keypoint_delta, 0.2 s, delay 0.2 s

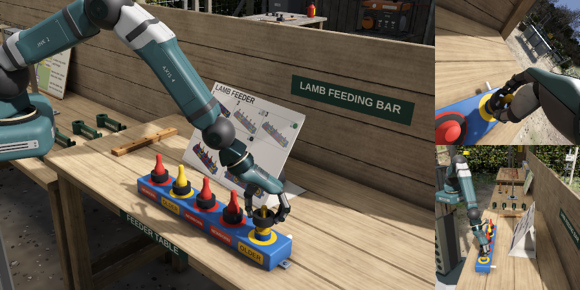R 120 585 891, 0 100 0, 97 0 -25, 47, tips 15 14 124, 24 75 125, 7 76 125. Base. Camera 698, 0 41 91, 100 -1 0

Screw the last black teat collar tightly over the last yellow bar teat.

R500509500513500497485500504t501513498i499493499m500493498 B500500500
